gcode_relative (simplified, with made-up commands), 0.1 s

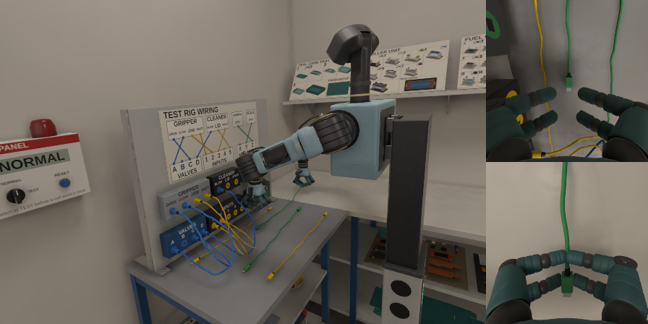R 495 -494 37, 0 0 -100, 100 -1 0, 0, tips 19 -6 107, 19 6 106, -19 13 108, -19 -12 107. L 493 20 92, 0 0 -100, -100 0 0, 24, tips 19 20 109, 19 -20 109, -19 -20 109, -19 21 109. Base. Camera -185 959 602, 60 -76 -23, -79 -60 -8

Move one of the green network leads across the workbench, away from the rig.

T2 G91 G1 X0.2 Y-2.7 Z-11.6 A0.0 B0.0 C0.0 S24.2
